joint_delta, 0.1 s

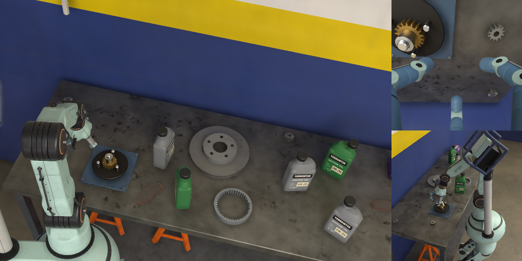R joints 0 -14 139 -1 31 -51, 318 -1 1044, 27 -1 -96, 59 79 16, 70, tips 0 -43 146, 37 21 146, -37 21 147. Torso joints 274. Base. Camera -780 -328 2534, 61 -6 -79, 0 -100 7

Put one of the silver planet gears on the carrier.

R399573473469493652501t500500500i501501500m499500500 B500500500
